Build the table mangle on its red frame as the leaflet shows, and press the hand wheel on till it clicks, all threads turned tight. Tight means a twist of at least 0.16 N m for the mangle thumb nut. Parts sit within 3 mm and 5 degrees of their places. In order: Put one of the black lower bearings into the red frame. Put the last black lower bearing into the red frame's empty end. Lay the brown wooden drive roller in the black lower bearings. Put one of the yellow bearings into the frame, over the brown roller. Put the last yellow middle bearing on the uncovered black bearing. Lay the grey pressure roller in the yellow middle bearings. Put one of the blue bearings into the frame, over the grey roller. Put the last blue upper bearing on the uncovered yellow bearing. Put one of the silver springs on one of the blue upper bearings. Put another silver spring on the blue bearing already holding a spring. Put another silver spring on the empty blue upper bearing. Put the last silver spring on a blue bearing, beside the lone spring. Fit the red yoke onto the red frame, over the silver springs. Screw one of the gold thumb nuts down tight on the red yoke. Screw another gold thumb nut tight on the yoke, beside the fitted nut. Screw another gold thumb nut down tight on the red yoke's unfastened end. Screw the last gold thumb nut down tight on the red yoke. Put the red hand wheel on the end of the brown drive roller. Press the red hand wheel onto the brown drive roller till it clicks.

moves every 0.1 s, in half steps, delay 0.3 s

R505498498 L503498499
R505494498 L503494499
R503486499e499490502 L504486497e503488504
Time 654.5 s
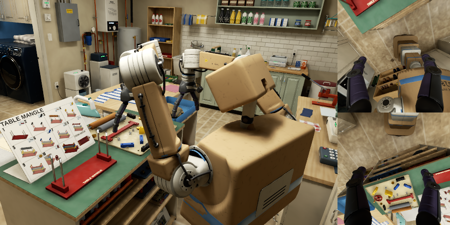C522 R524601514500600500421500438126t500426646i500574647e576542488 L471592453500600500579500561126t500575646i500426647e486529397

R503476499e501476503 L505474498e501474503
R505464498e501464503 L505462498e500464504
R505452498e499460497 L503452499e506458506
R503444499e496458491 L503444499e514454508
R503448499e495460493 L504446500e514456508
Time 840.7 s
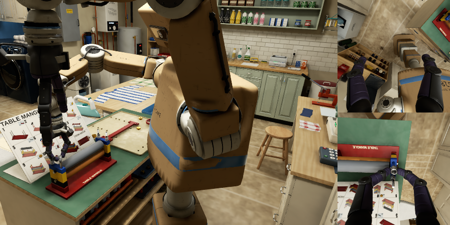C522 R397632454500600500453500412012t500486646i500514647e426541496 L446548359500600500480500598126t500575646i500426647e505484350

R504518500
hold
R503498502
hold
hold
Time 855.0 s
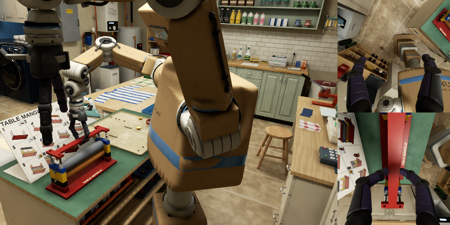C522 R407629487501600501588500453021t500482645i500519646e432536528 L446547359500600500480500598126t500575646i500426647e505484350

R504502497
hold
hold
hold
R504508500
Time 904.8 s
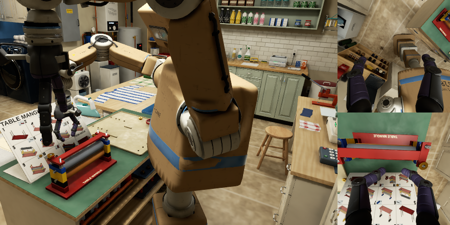C522 R397622482500600501457501410036t500473646i500526646e430532518 L446548359500600500480500598126t500575646i500426647e505484351

R536498568501462498500
R536498568503462499500
R536498570503462499500
R537496569500462500500
R537496569500462500500
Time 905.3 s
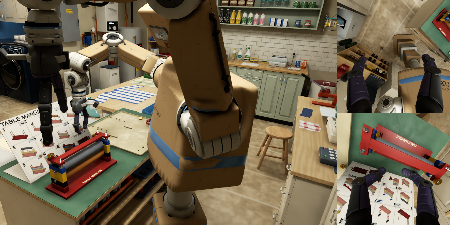C522 R407622501500600500492500400037t500473646i500526647e438532537 L446547359500600500480500598126t500575646i500426647e505484351

R537496569501462498500
R537496569501462498500
R536498568503462499500
R538506567503460499500
R540516563502462501500
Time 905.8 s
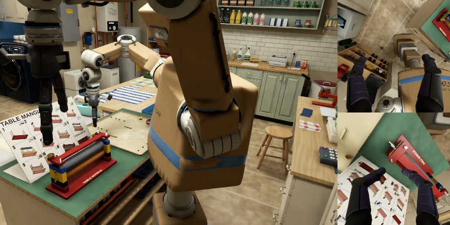C522 R416622520500600500527499404037t500473646i500526647e451534553 L446547360500600500480500598126t500575646i500426647e505484351

R543530563500462500500
R546546562501462498500
R549560559503460499500
R551568556502460501500
R553566552502462501500e561548522
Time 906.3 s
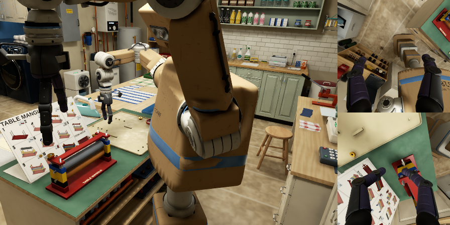C522 R426628538500600499560499420037t500473646i500526647e466544566 L446547360500600500480500598126t500575646i500426647e505484351

R559560551502462501500e564532517
R563544547502462501500e566518514
R570528543502460501500e574510511
R575514537502460501500e580502508
R578504532500462500500e582488504
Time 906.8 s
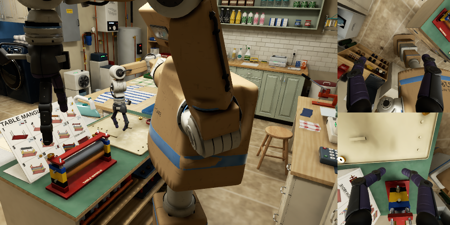C522 R441645553501600500584499446037t500473646i500526647e483558572 L446547360500600500480500598126t500575646i500426647e505484350

R581498531500462500500e578476500
R581496531500460500500e573466497
R581496531500460500500e572464490
R578500529500462500500
R570512527500468500500
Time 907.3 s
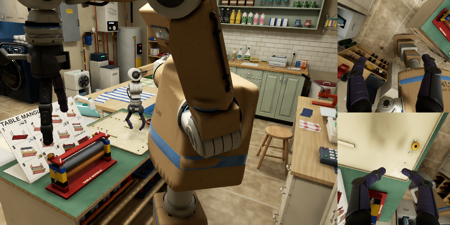C522 R461649563500600500598500480037t500473646i500526647e505557573 L446548360500600500480500598126t500575646i500426647e505484350

R556528522500474500500
R534544512500484500500
R518550505502492501500e499522502
R506530501e499518502
R504508497
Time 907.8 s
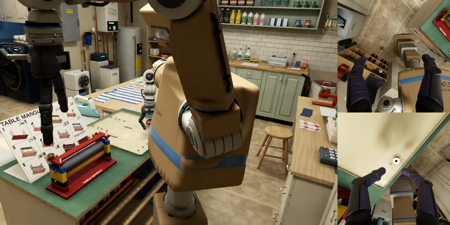C522 R479653570501600500600499509037t500473646i500526647e521551570 L447548359500600500480500598126t500575646i500426647e505485351

hold
hold
hold
hold
R499498497
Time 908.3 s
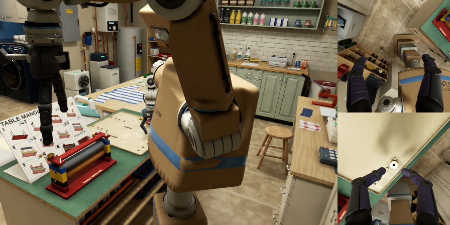C522 R480659570500600500599500511037t500473646i500526647e521554570 L446548359500600500480500598126t500575646i500426647e505485351

R497498496
hold
hold
R504496497
hold
hold
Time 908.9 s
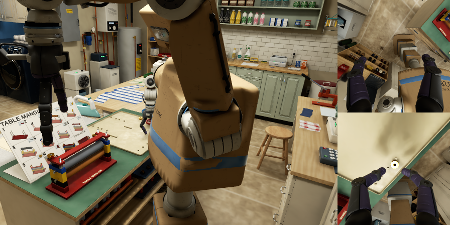C522 R479659570500600501599500511037t500473646i500526647e520554571 L446548360500600500480500598126t500575646i500426647e505485351

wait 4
R505516496500502500500 Le497490489
R506534494
R505540496499502502500
R505538496
R504534497
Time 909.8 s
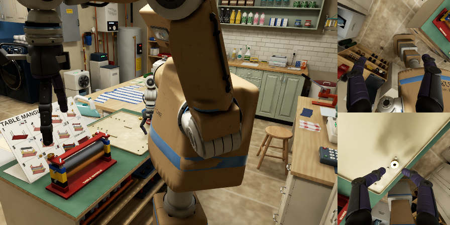C522 R479662570501600500599499510037t500473646i500526647e518555571 L446547360500600500480500598126t500575646i500426647e504484350

R501528498
R503514499
R503502499
hold
hold
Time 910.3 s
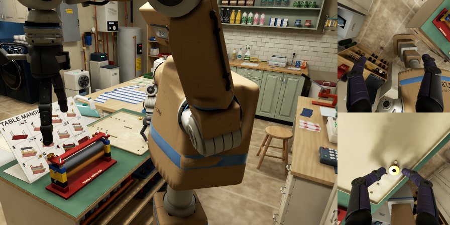C522 R480672569500600500600500510037t500473646i500526647e514558572 L446548360500600500480500598126t500575646i500426647e505484350

hold
Rt500505500i500494500
R502496497t500511500i500488500
Rt500511500i500488500
R503498499t500508501i500492500
R503498499t500502499i500493497e503504499
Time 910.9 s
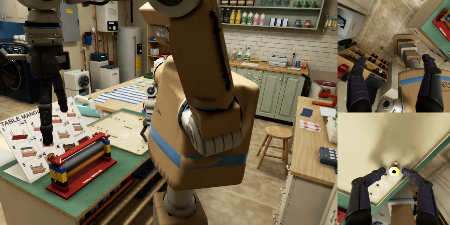C522 R480672569500600500600500510035t500474646i500525647e514559572 L446548360500600500480500598126t500575646i500426647e505484350

Rt500507496i500486494e503504499
Rt500511494i500481491
R501492498i500483493
R501464498t500514495i500481493
R501430498e528470495
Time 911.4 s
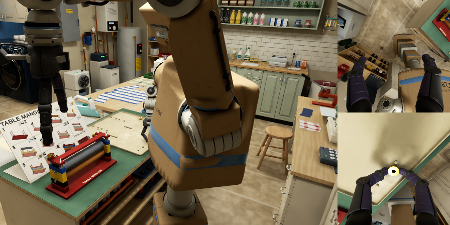C522 R480672569500600500600500510022t500480646i500518647e515559572 L446548359500600500480500598126t500575646i500426647e505484350

R499410497500498500500e532460495
R492406498500496500500e520462493
R466426495498486499500e487476502
R438454493499476497500
R414476491501468498500
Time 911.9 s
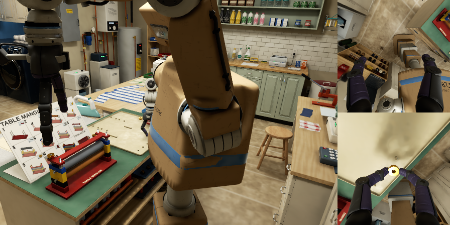C522 R479660569500600500599500510021t500481645i500518647e520553571 L446548360500600500480500598126t500575646i500426647e505484350

R401492489500466500500
R398496487500462500500
R400496486500462500500
R399496485500462500500
R398496487501462503500
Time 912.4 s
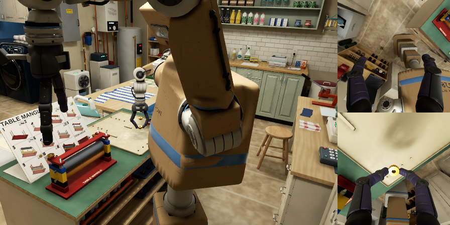C522 R461649568500600500595500532021t500481645i500518647e506550573 L446548360500600500480500598126t500575646i500426647e504484350

R398496487501462503500
R399494488502462501500
R402492482502462501500
R412488477502464501500
R430476466501464503500e433498468
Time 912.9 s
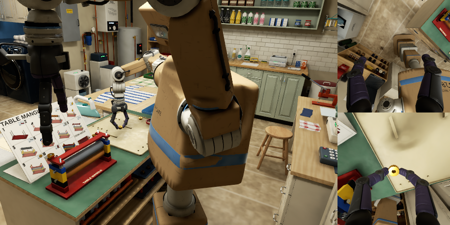C522 R433649565501600499577500563021t500481645i500518647e479554571 L446548359500600500480500598126t500575646i500426647e505484349

R447464452501464503500e448488471
R464448437502466501500
R483440424502468501500e469474478 Le496500503
R490434415500468500500e472462480
R496432413500470500500e471458477
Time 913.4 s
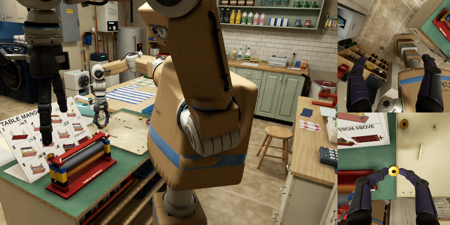C522 R410645557500600499551501586021t500481645i500518647e460555563 L446548360500600500480500598126t500575646i500426647e505484350

R497434411500468500500e466450467
R497440411498468499500e466444463
R497450411498466499500e463442455
R499464415501466498500e465456456
R497476414500464500500e464464450
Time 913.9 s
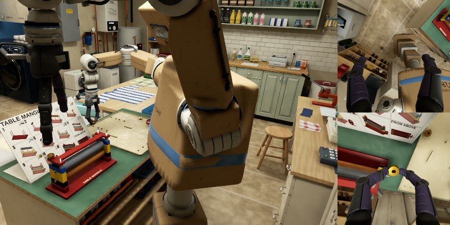C522 R406627533499600500519500598021t500481645i500518647e451541555 L446548360500600500480500598126t500575646i500426647e505484350

R498486412498464499500e462472445
R497492414498462499500e463480443
R497496414498462499500
R497498414500462500500
R499496415500462500500
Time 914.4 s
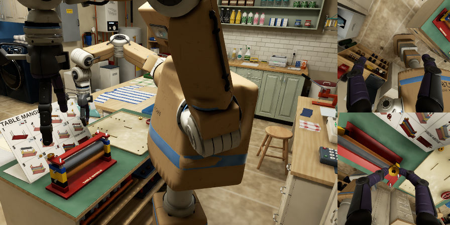C522 R405621512500600500490500600021t500481645i500518647e443533545 L446548359500600500480500598126t500575646i500426647e505484350

R497496414497462501500
R497496414497462501500
R497498414500464500500
R498500412500466500500
R498506409499472502500
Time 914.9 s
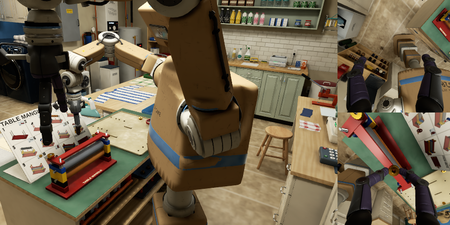C522 R403621489500600500456500590021t500481645i500518647e434530529 L446548359500600500480500598126t500575646i500426647e505484350

R496512409499480502500
R496516420500490500500
R499514436
R502508464
R503500490
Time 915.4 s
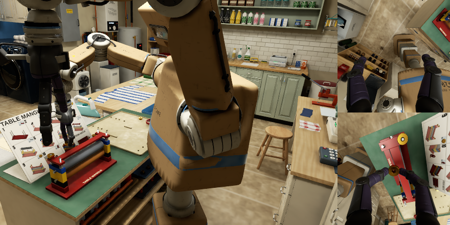C522 R401622465500600500433500574021t500481645i500518647e428531507 L446548359500600500480500598126t500575646i500426647e505484350

hold
hold
R502498501
hold
hold
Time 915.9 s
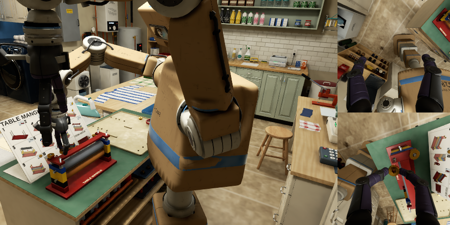C522 R401625456500600500432500573021t500481645i500518647e428533499 L446548359500600500480500598126t500575646i500426647e505484350

hold
hold
hold
hold
hold
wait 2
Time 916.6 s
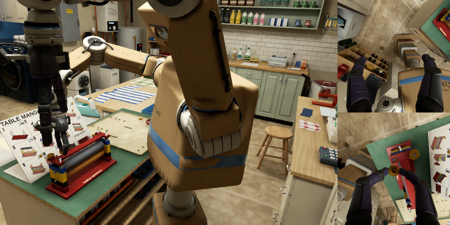C522 R401625456500600500432500573021t500481645i500518647e428533499 L446548359500600500480500598126t500575646i500426647e505484350

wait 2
R493504492
R485512485497498501500
R488514489
R496512495
R501512498
R502512501
R503514502
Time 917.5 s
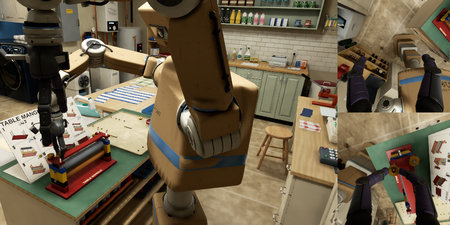C522 R398628454500600499431501573021t500481645i500518647e427536496 L446548359500600500480500598126t500575646i500426647e505484350

R504514500
R504508500
hold
hold
R503498499500546500500
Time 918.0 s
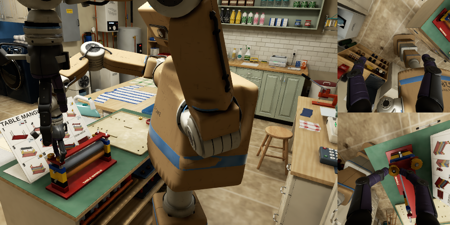C522 R398632454500600499431501573021t500481645i500518647e427538495 L446548359500600500480500598126t500575646i500426647e505484350

R503498499500590500500
R503498499500606500500
R503498499500606500500e498512495
R503498499500608500500
R502498501500606500500e500502496
